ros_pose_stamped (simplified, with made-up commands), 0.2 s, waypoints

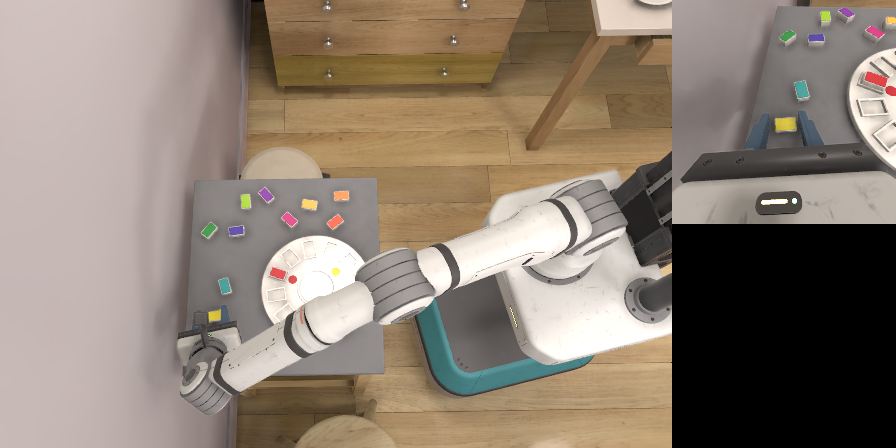R 757 -32 826, -3 -70 -71, -100 3 1, 40. Base. Camera 570 260 2072, -7 -32 -95, -97 24 0
pose: {position: {x: 0.7566, y: -0.0318, z: 0.8265}, orientation: {x: 0.646, y: -0.662, z: 0.262, w: 0.276}}
gripper: {position: 0.0400}
base: {forward: 0.0000, left: 0.0000, turn_left: 0.000}

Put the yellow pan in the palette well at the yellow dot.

pose: {position: {x: 0.7562, y: -0.0317, z: 0.8203}, orientation: {x: 0.646, y: -0.662, z: 0.262, w: 0.275}}
